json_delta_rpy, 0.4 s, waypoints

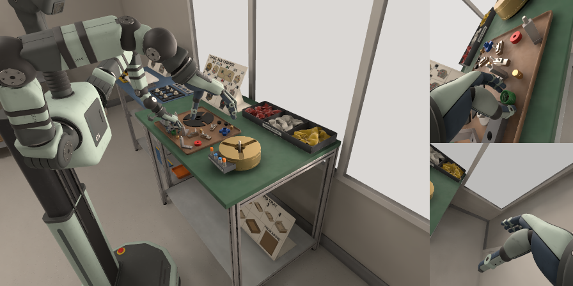R 525 -248 458, 0 0 -100, 100 0 0, 81, tips 13 -10 103, 18 89 104, 3 89 105, -11 90 102. L 316 450 24, -1 -1 -100, -100 0 1, 40, tips 12 -13 104, 20 -65 105, 5 -66 105, -8 -34 56. Base. Camera 515 -851 762, 1 84 -54, 100 -6 -7

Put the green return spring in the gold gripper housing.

{"right": {"position": {"x": -0.2, "y": -0.4, "z": 0.0}}, "left": {"position": {"x": 0.0, "y": 0.0, "z": -0.1}, "rotation": {"roll": 0.1, "pitch": 0.0, "yaw": 0.0}, "grip": 0.38, "thumb": {"thumb_x": 1.0, "thumb_y": -5.0, "thumb_z": 0.0}, "index": {"index_x": 0.0, "index_y": 3.5, "index_z": 0.0}, "middle": {"middle_x": 0.0, "middle_y": 5.0, "middle_z": 0.0}, "ring": {"ring_x": 0.0, "ring_y": -0.2, "ring_z": 0.1}}, "base": {"forward": -0.1, "left": -0.1, "turn_left": 0.0}}
